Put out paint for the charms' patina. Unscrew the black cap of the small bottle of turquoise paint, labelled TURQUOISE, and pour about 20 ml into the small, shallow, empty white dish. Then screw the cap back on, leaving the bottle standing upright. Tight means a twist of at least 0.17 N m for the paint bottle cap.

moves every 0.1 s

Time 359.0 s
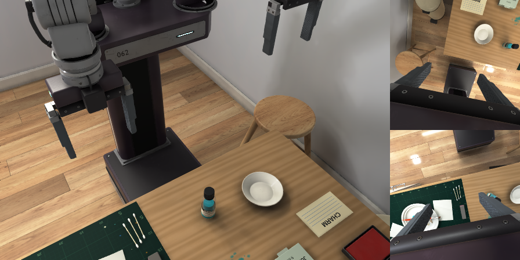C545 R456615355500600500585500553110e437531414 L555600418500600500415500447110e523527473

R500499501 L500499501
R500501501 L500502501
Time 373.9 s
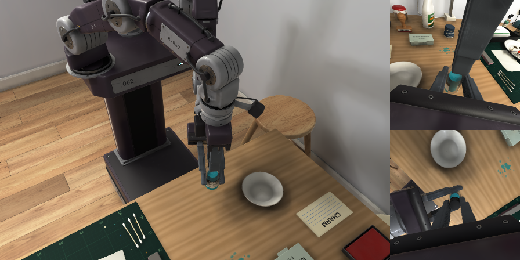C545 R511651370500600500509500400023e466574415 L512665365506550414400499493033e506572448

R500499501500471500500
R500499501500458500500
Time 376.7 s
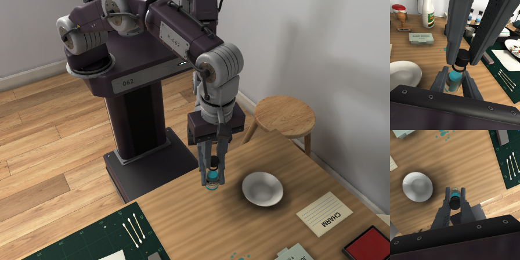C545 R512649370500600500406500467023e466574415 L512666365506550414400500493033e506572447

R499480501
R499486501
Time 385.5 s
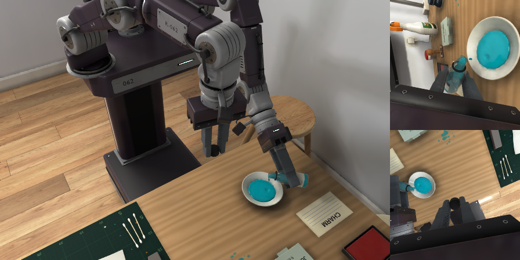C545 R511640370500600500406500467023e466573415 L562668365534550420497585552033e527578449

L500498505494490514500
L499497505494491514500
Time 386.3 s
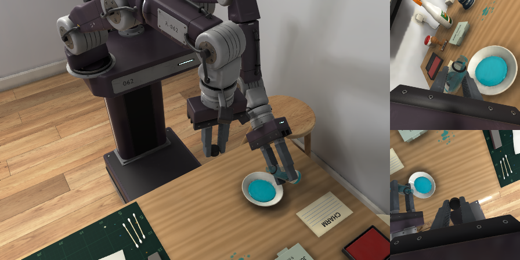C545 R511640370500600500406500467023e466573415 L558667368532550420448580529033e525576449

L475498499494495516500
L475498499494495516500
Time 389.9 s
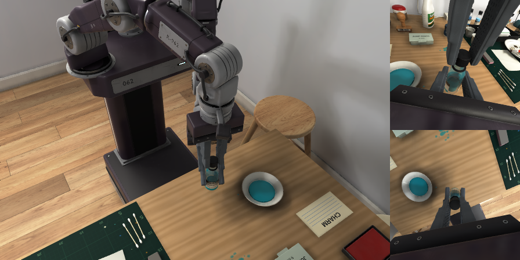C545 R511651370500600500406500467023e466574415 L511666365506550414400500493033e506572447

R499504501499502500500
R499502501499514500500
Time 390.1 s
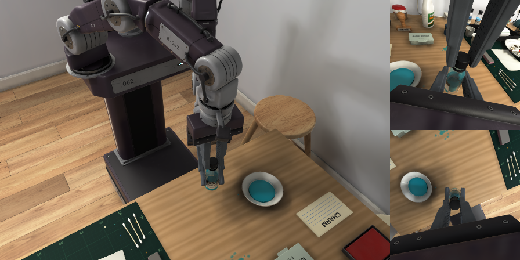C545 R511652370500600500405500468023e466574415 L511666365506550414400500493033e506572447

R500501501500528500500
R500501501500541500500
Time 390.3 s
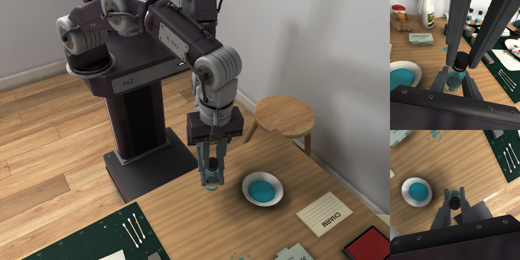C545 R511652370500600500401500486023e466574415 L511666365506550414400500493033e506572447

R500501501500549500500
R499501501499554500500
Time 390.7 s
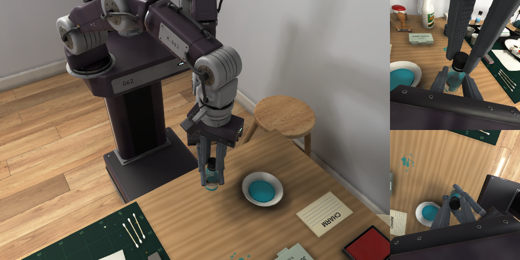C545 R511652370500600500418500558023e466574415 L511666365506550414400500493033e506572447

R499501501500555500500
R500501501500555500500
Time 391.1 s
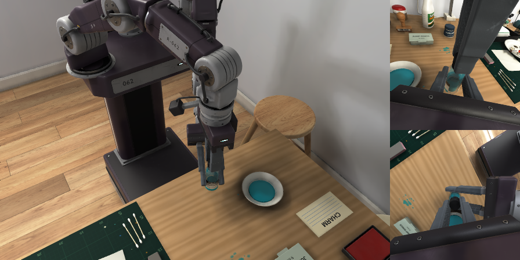C545 R511652370500600500474500597023e466574415 L511666365506550414400500493033e506572447

R499500501499555500500
R499500501499555500500
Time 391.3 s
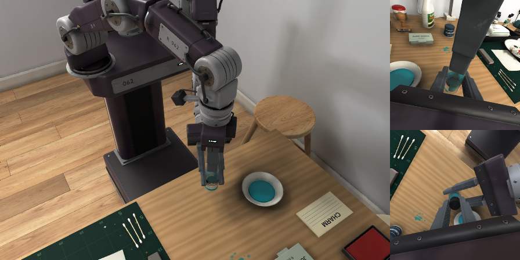C545 R511652370500600500523500597023e466574415 L511666365506550414400500493033e506572447

R499500501500555500500 L500498501
R499501501500555500500
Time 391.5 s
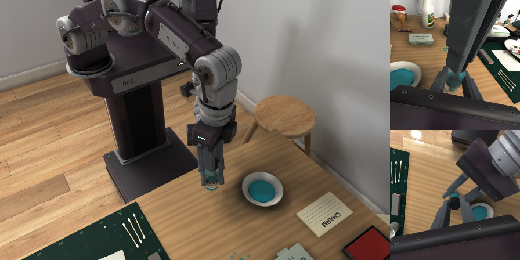C545 R511652370500600500551500586023e466574415 L511666365506550414400500493033e506572447

R499501501500555500500
R499500501500555500500
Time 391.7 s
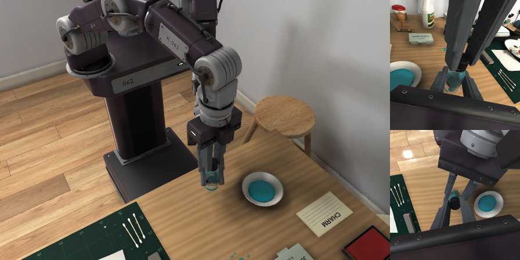C545 R511652370500600500586500551023e466574415 L511666365506550414400500493033e506572447

R499500502500555500500
R499500502500554500500
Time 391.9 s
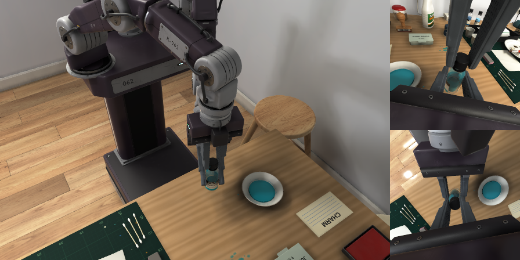C545 R511652370500600500599500514023e466574415 L511666365506550414400500493033e506572447

R499500501500554500500 L500498501
R499500501500555500500
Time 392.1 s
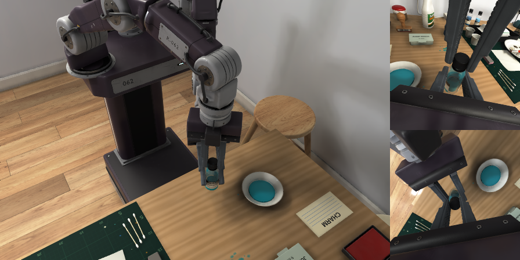C545 R511652370500600500597499475023e466574415 L511665365506550414400500493033e506572447

R499500501500555500500
R499500501500554500500
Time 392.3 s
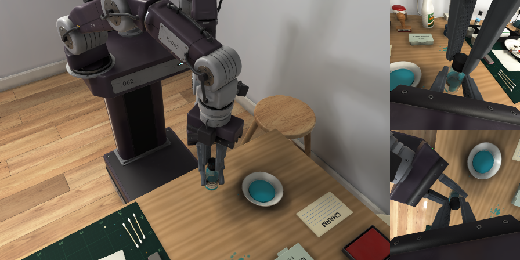C545 R511652370501600500585499447023e466574415 L511665365506550414400500493033e506572447

R499500501500552500500
R499500501500542500500
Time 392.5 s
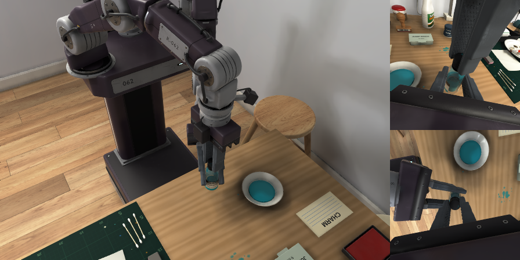C545 R511652370500600500551500414023e466574415 L511665365506550414400500494033e506572447

R500500501500530500500
R500500501500516500500
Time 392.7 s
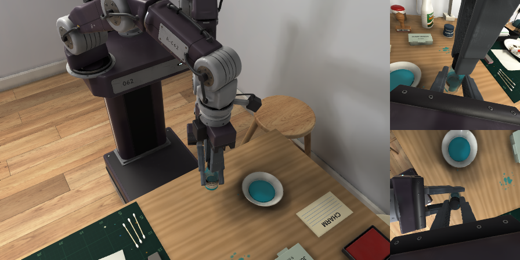C545 R511652370500600500534500406023e466574415 L511665365505550414400500494033e506572447

hold
hold
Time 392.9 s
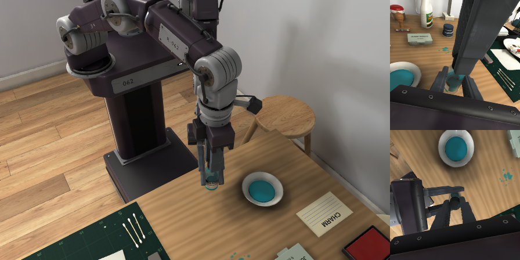C545 R511652370500600500527500404023e466574415 L511665365504550414400500495033e506572447

hold
L500498501
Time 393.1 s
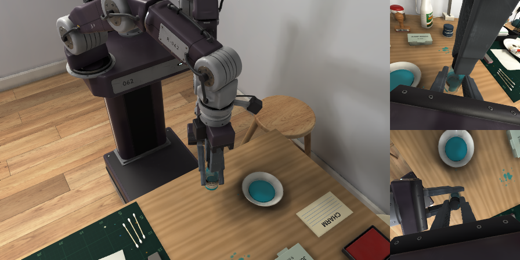C545 R511652370500600500527500404023e466574415 L511665365504550414400500495033e506572447

R499500501500502500524
hold
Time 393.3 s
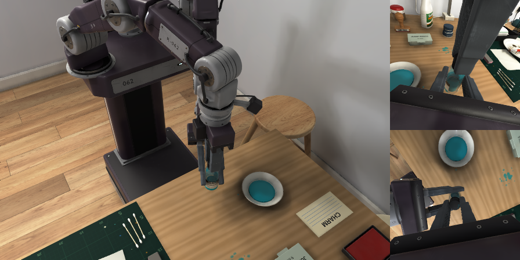C545 R511652370500600500526500404023e466574415 L511665365504550414400500495033e506572447

hold
R500499501 L499500502500499500500
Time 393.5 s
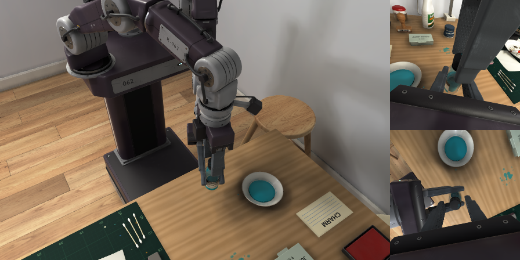C545 R511652370500600500525500403047e466574415 L511665365506550414400500493033e506572448

R500496501
R500487501 L500499501
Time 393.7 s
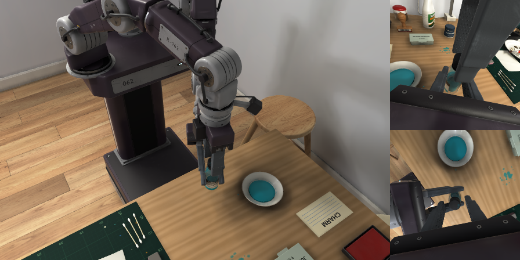C545 R511652370500600500525500403047e466574415 L511665365506550414400500493033e505572447

R497476501
R487467501
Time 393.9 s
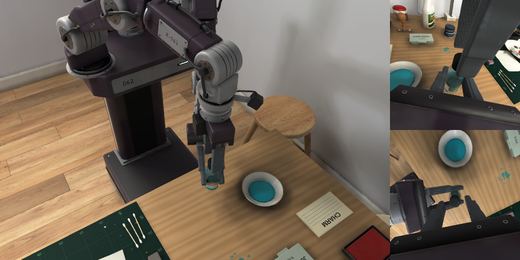C545 R511647370500600500525500403047e465573415 L511665365506550414400500493033e505572448

R478464500 L499499499
R476469500 L497500490500501500500
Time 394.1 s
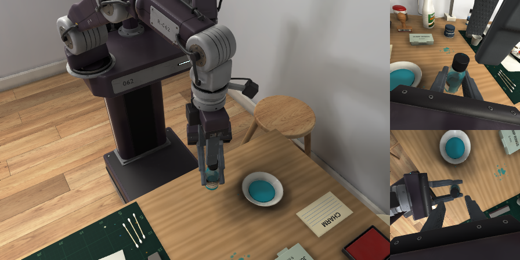C545 R506640370501600500525500403047e462568416 L511665365506550414400500493033e505572447

R480478500 L495503479
R489489500 L495510471500501500500
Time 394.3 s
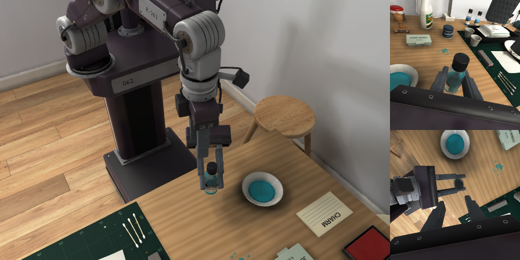C545 R503635370501600500525500403047e459564417 L511665362506550414400500494033e505574446

R496496501500500501500 L495516469500502500500
L496518480
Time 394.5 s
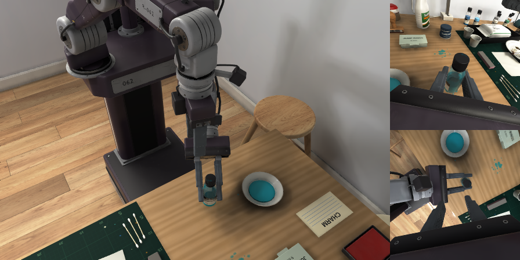C545 R501634370501600500525500403047e458564418 L509669353504550414400500495033e505579443

L498517493
L500512500
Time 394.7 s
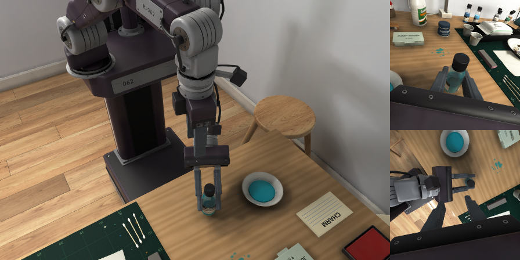C545 R501634370500600500525500403047e458564418 L509673351504550414400500495033e505583441

L500506502499500500532
L500502501
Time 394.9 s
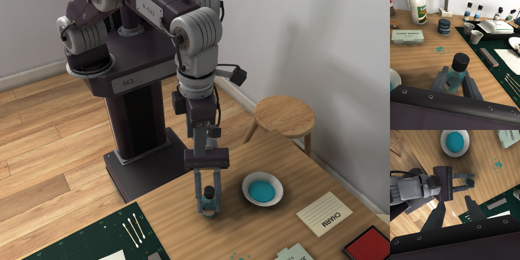C545 R501634370500600500525500403047e458564418 L509675351504550413400500495033e505585441

hold
hold
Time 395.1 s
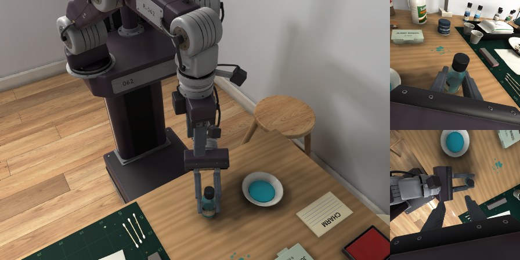C545 R501634370500600500525500403047e458564418 L509675351504550413400500495033e505585441

hold
hold
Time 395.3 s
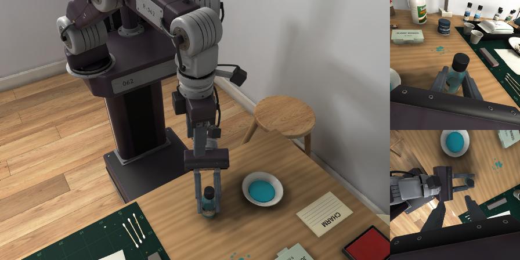C545 R501634370500600500525500403047e458564418 L509675351504550413400500495038e505585441

hold
hold
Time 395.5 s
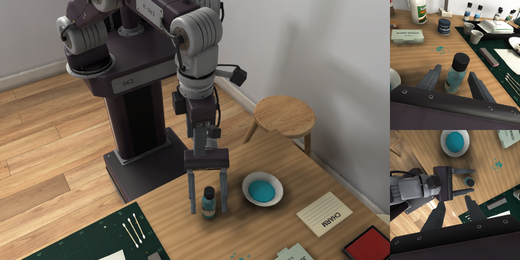C545 R501634370500600500525500403047e458564418 L509675351504550413400500495065e505585441

hold
hold
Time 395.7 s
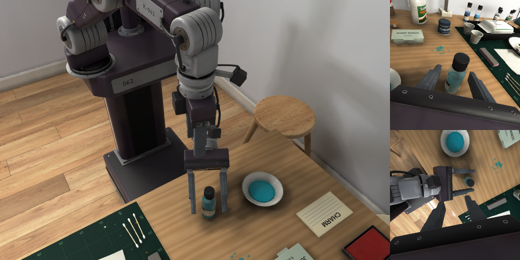C545 R501634370500600500525500403047e458564418 L509675351504550413400500495065e505585441

L500495508
L499490516
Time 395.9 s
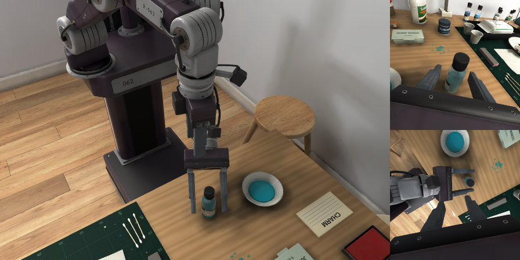C545 R501634370500600500525500403047e458564418 L509675352504550413400500495065e505584441

L499485524
L498483529
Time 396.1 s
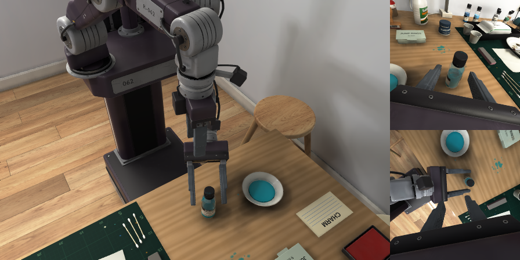C545 R501634370500600500525500403047e458564418 L509672357504550413400500495065e505580443

L499481531
L499482531
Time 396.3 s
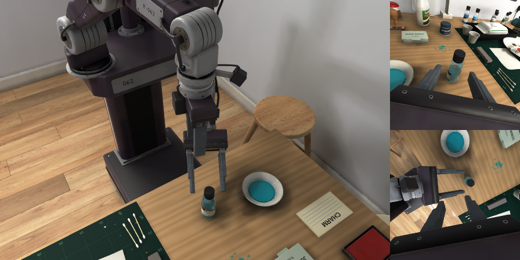C545 R501634370500600500525500403047e458564418 L508668364504550413400500495065e504575446

L499485526
L499488519
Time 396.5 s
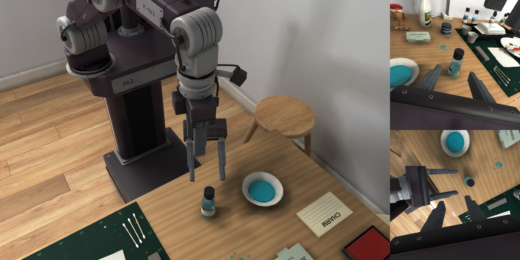C545 R501634370500600500525500403047e458564418 L508665369504550413400500495065e504570448

L499493510
hold
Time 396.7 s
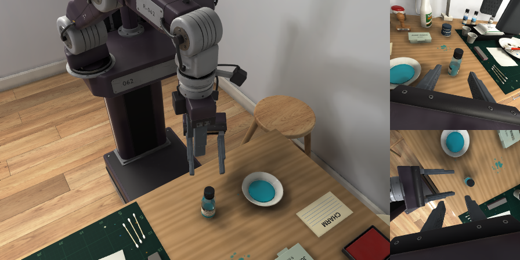C545 R501634370500600500525500403047e459564418 L508663372504550413400500495065e504568450

hold
L500499501
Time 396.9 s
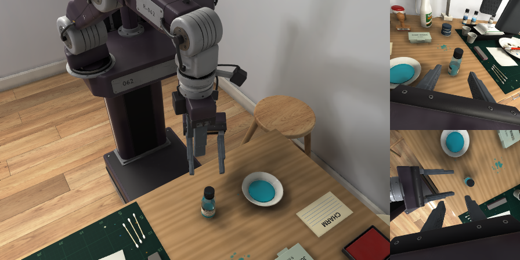C545 R501634370500600500525500403047e459564418 L508663372504550413400500495065e504569450

hold
hold
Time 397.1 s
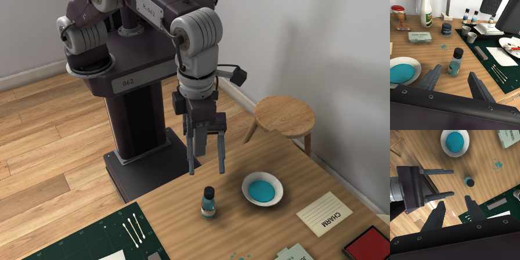C545 R501634370500600500525500403047e459564418 L508663372504550413400500495065e504568450

hold
hold
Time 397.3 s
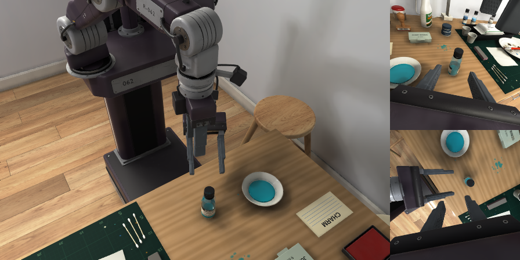C545 R501634370500600500525500403047e458564418 L508663372504550413400500495065e504568450

hold
hold
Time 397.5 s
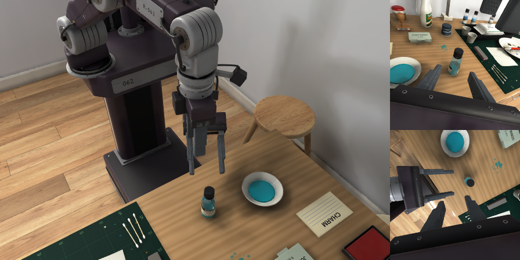C545 R501634370500600500525500403047e458564418 L508663372504550413400500495065e504568450

hold
hold
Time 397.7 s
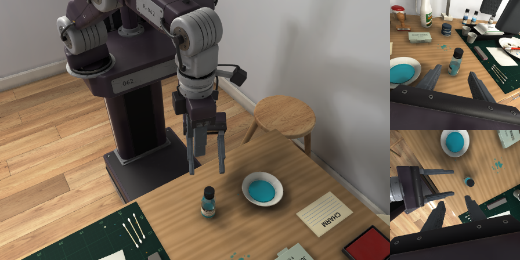C545 R501634370500600500525500403047e458564418 L508663372504550413400500495065e504568450

hold
hold
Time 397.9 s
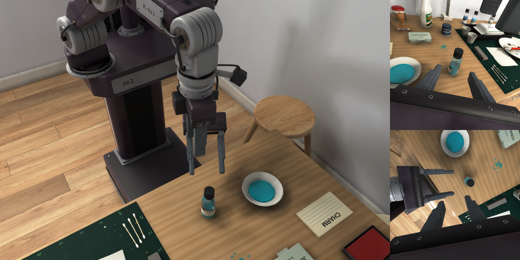C545 R501634370500600500525500403047e458564418 L508663372504550413400500495065e504568450

hold
hold
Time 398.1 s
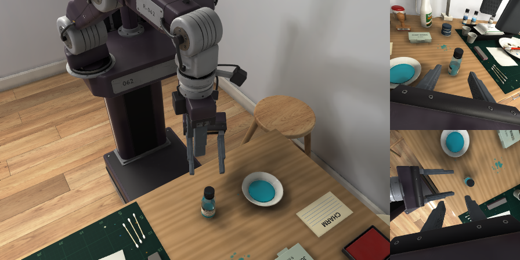C545 R501634370500600500525500403047e458564418 L508663372504550413400500495065e504568450

done
